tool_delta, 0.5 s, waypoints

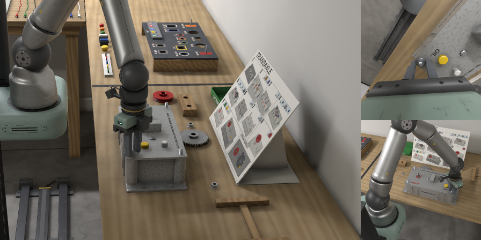R -83 841 1442, 0 100 0, 58 0 81, 27. Camera 957, 3 46 89, 100 -6 0

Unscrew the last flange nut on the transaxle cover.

R499500500501500632500
